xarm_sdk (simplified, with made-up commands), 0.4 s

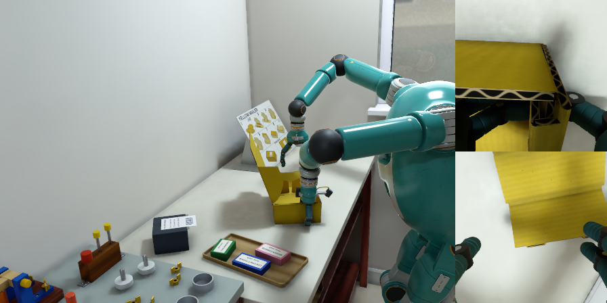R 438 -268 101, 0 1 -100, 100 1 0, 105, tips 0 -62 145, 12 61 146, -12 60 146. L 404 74 -2, 7 -1 -100, -12 99 -2, 3, tips 0 15 127, 12 -6 125, -12 -5 127. Base. Camera 394 1382 693, 20 -93 -30, -98 -18 -7
right.set_servo_cartesian([438.2, -267.9, 101.0, 179.8, -0.6, 90.4])
right.set_gripper_position(707)
right.move_thumb(0.0, -61.6, 145.3)
right.move_index(11.5, 60.6, 146.3)
right.move_middle(-11.5, 60.0, 146.3)
left.set_servo_cartesian([404.4, 74.1, -2.4, -179.1, 3.9, -172.8])
left.set_gripper_position(22)
left.move_thumb(0.0, 14.5, 127.2)
left.move_index(11.5, -6.2, 124.8)
left.move_middle(-11.5, -5.4, 126.8)
base.move(0.0, 0.0, 0.0)

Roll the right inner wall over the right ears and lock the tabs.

right.set_servo_cartesian([436.0, -335.9, 62.1, 180.7, -3.3, 83.7])
right.set_gripper_position(708)
right.move_thumb(0.0, -62.0, 145.2)
right.move_index(11.5, 61.0, 146.2)
right.move_middle(-11.5, 60.4, 146.2)
left.set_servo_cartesian([400.3, 75.9, -19.2, -179.8, 4.5, -172.9])
left.set_gripper_position(0)
left.move_thumb(0.0, -0.1, 120.6)
left.move_index(11.5, 2.3, 124.4)
left.move_middle(-11.5, 3.4, 123.9)
